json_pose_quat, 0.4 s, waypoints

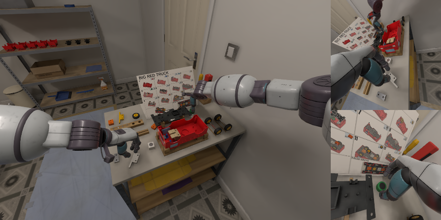R 935 -179 56, 3 -1 -100, 99 -12 3, 56, tips 21 20 154, 33 96 155, 9 96 154. L 526 166 121, 0 -1 -100, -83 55 0, 13, tips 22 -41 153, 33 -74 155, 9 -75 154. Base. Camera 195 2 662, 76 2 -66, 2 -100 0
{"right": {"position": [0.935, -0.179, 0.056], "rotation": [0.013, 0.750, 0.661, 0.011], "gripper": 0.056, "thumb": [0.021, 0.020, 0.154], "index": [0.033, 0.096, 0.155], "middle": [0.009, 0.096, 0.154]}, "left": {"position": [0.526, 0.166, 0.121], "rotation": [0.002, 0.472, -0.881, 0.003], "gripper": 0.013, "thumb": [0.022, -0.041, 0.153], "index": [0.033, -0.074, 0.155], "middle": [0.009, -0.075, 0.154]}, "base": [0.000, 0.000, 0.000]}

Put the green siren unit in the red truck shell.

{"right": {"position": [0.933, -0.178, 0.024]}, "left": {"thumb": [0.022, -0.042, 0.153]}}
